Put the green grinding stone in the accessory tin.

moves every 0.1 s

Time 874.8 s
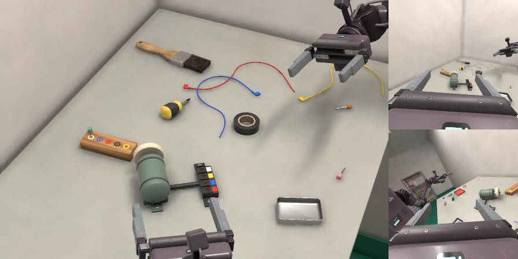C542 R563691503437507423429535561110e674714528 L494685411479507597597510520110e564725322

R501499500 L501499499
B503503495
B509509481
B518517464
R498500498 B527525449
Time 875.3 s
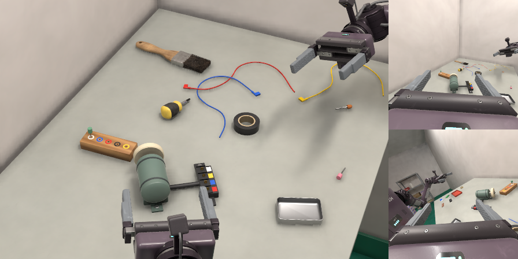C542 R564691506433507426432535565110e675714525 L490684418484507599598511515110e554725324

B533530440
B534531436
L501500500 B532529439
B528525447
B521518460
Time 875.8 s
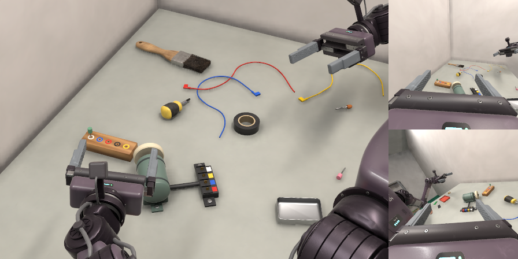C542 R561691513418507443449535578110e676714506 L470685444507507599599510492110e513725338

B512510477
hold
hold
hold
hold
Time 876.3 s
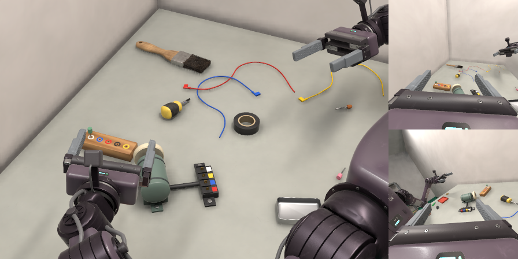C542 R563691514416507446452535580110e676714503 L469685449511507599599510488110e506725342

hold
hold
hold
hold
L497504510495496498500
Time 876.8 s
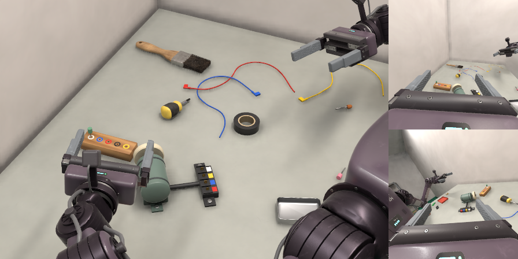C542 R562691515416507446452535580110e676714504 L468685450510508599599510489110e506725342

L493508522490493496492
L491510528488491495500
L490511529487489495481
L491511529486489495500
L491511529487489495476e470472516
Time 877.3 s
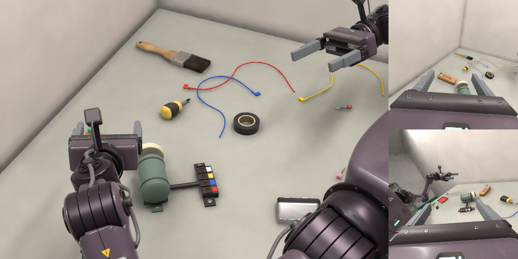C542 R562691515416507447452535580110e676714504 L463691466494532595600500506084e494714344

L491512528487489495500e471477526
L491513528486489495490e472481536
L491513528486489495500
L492513528486489495489e478485547
L492514527486490495500e480478545
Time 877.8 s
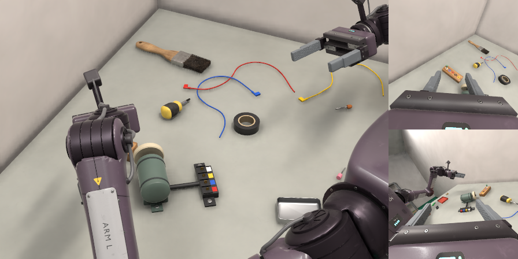C542 R562691515416507447452535580110e676714503 L458698480482554582597494525060e480704364

L493514526486490495490e483473543
L493515525486489495500e487471543
L493515525487489495489e491469543
L492517524487489495500e495469543
L492519523486489495494e499470544
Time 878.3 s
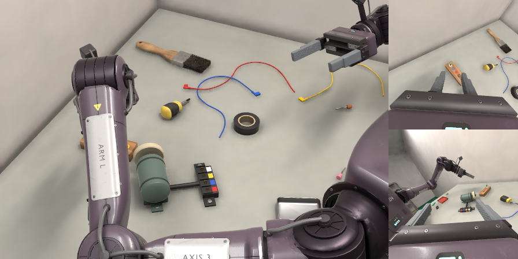C542 R562691515416507447452535580110e676714503 L453709496473576559588494547033e474688387

L493520521486490495500e504471546
L493522520487490495500e508471545
Re499500502 L493524518488491496500e512474542
L492524516490492497500e515479538
L492522513e510489527
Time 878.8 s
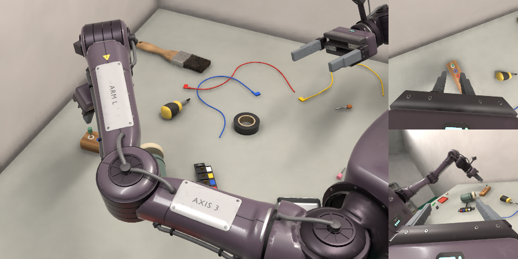C542 R562691515416507447452535580110e676715503 L449720506472589537579500561033e479673410

L493519509e505497514
L497512503500500500500e503499507
L499504500
hold
hold
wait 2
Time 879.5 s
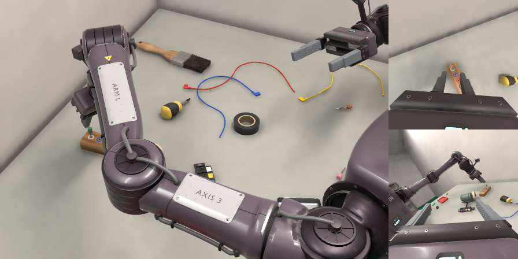C542 R562691515416507446452535580110e676714503 L447726509472589535579500562033e480672413

L501499497
hold
hold
L500499498
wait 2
L498505501
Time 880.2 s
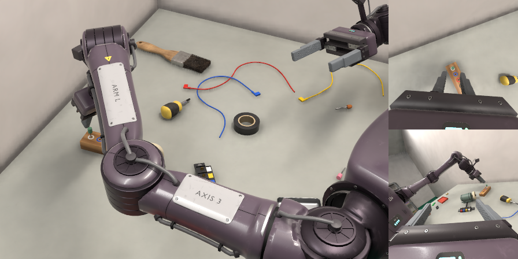C542 R562691515416507447452535580110e676714503 L447726509472589535579500562033e480672413

L496512503
L495518505
L494518506
L495516505
L496514504
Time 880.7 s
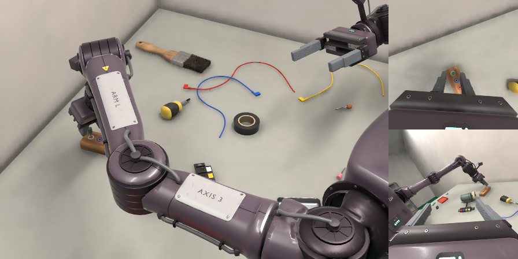C542 R562691515416507447452535580110e676714503 L444735512472589535579500562033e482675416

L497510503
L498506501
hold
L500500499
L500500499500500500476
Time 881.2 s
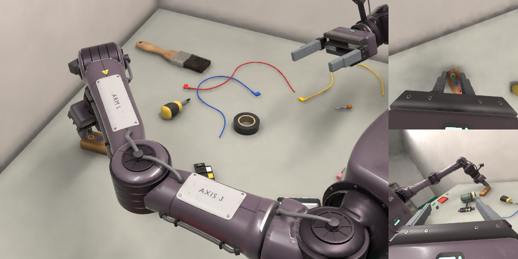C542 R562691515416507446452535580110e676714503 L443738514472589535579500562033e483677418

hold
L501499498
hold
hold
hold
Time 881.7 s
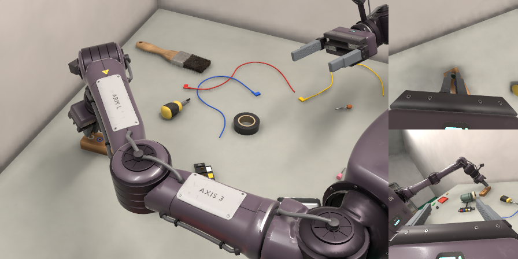C542 R562691515416507447452535580110e676714503 L443738514472589535579500562010e483677418

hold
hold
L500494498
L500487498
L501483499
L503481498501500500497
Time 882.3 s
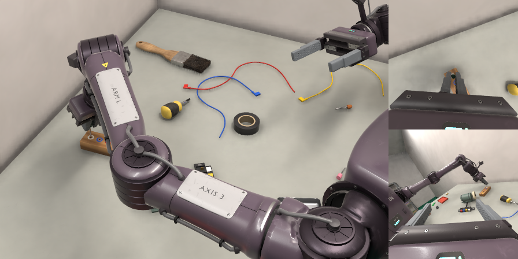C542 R562691515416507446452535580110e676714503 L444733514472589535579500562010e483675418

L507479495500500500506
L513476492500501500500
L524475487499504499500e495487490
L533476482498507499500e494480484
L540479479497508499500e495475481
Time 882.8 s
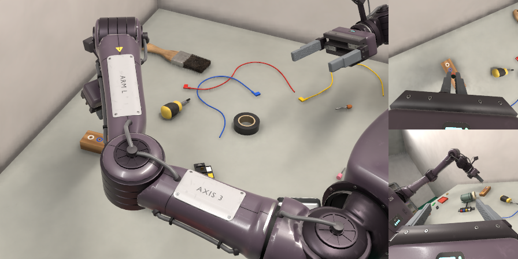C542 R562691515416507446452535580110e676714503 L455720508475590536583501556009e480668412

L544483477496508498500e497474480
L546487476496509498500e499472481
L547491476497509498500e501472482
L547493475497509499500e503473483
L548495475496509499500e506471486
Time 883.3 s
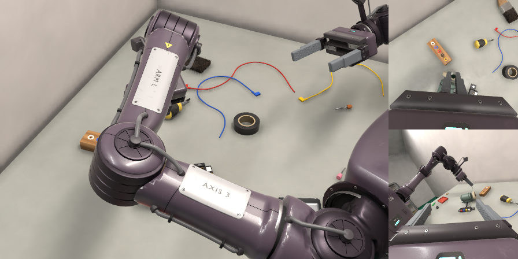C542 R562691515416507446452535580110e676714503 L481714495482592534591503542009e479653400

L548497475496509498500e509469487
L548498475497509498500e511470488
L548500475497508498500e510476490
L548501475497509498500e507486495
L548503475496509498500
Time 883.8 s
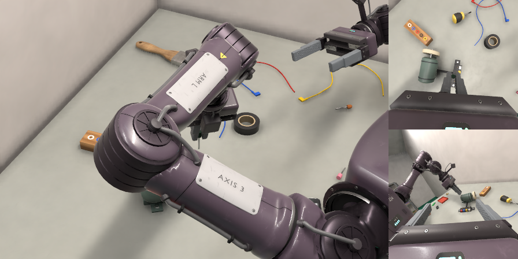C542 R562691515416507446452535580110e676714503 L507714482489594531597502526009e484639394

L547504476497509498500
L547505476497509499500
L547506475497509499500
L547509475497509498500e507495511
L546511476497509498500
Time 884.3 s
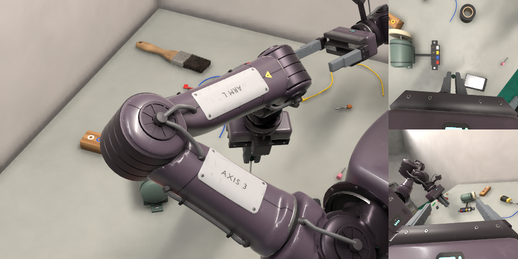C542 R562691515416507446452535580110e676714503 L532718469496596527600502510009e486637397

L545513477497509499500
L544516477497508499500
L539519479497507499500
L533520483498506499500
L524519487499503499500
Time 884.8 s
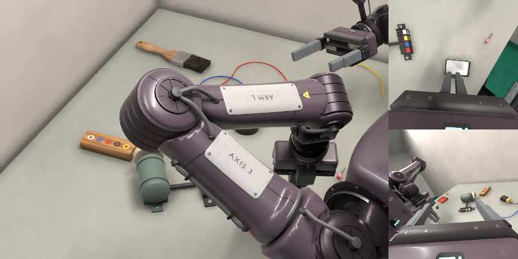C542 R562691515416507446452535580110e676714503 L553728459500597523600501496009e491637410

L515515491
L507508495
L502502497
L500500498
hold
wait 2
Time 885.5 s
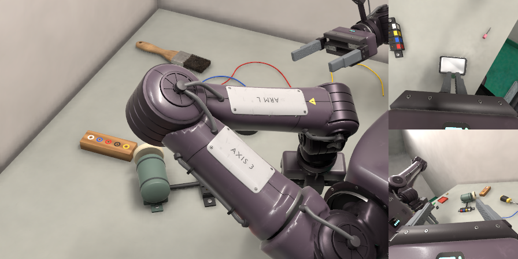C542 R562691515416507446452535580110e676714503 L556731457501597523600500496009e492638414

L500506501e501501503
L500512503e502504507
L501514503e501507509
L500514501e500508509
L500512499e500506507
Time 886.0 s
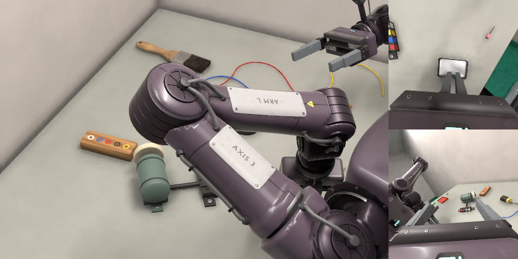C542 R562691515416507447452535580110e676714504 L556737459501597522600500497009e493641418

L500509499
L500506502
L501504506
L501506508
L500508508
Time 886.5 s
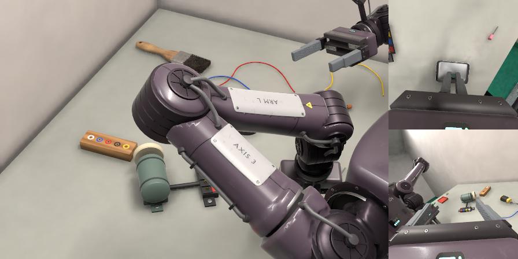C542 R562691515416507446452535580110e676714504 L556740461500597522600500497010e494643421

L500509506
L500509505
L500509503
L500508501
L501505499
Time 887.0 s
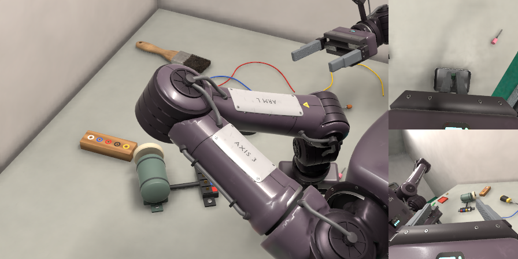C542 R562691515416507447452535580110e676714504 L556745465500597522600500497010e495645424

hold
L500500499
hold
L500500499500500500510
L500500499500500500508
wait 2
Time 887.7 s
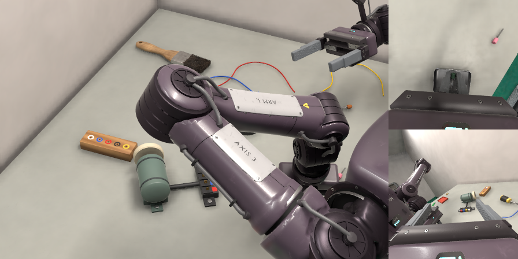C542 R562691515416507446452535580110e676714504 L556746465501598522600500496019e495646424

L500498499
L500492499
L500484498
L500475496
L500469493500500500518
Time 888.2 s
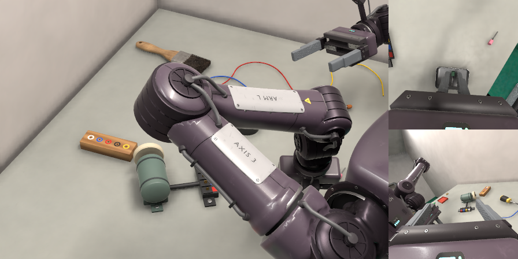C542 R562691515416507446452535580110e676714504 L556741464501597522600500496017e494642421

L500465491
L500464489500500500523e498481477
L500469489
L500477491
L500488495
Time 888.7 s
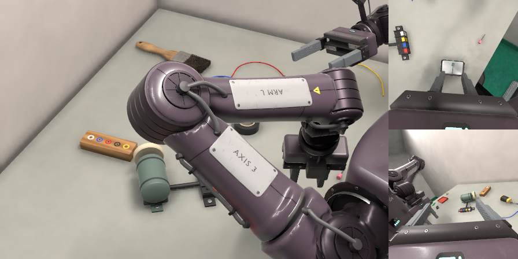C542 R562691515416507446452535580110e676714504 L556722459501597523600500497040e493634410

L500496498
hold
hold
hold
hold
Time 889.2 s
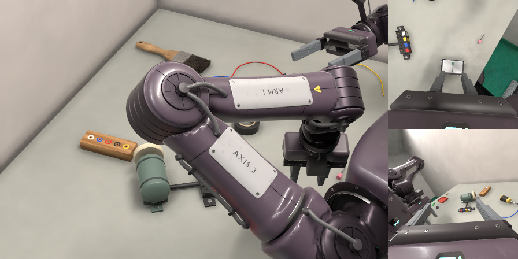C542 R562691515416507446452535580110e676714504 L556721459501597522600500497040e493634410

hold
hold
hold
hold
hold
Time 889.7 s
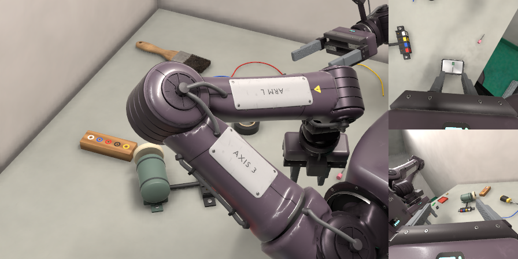C542 R562691515416507446452535580110e676714504 L556721459501597522600500497040e493634410

done
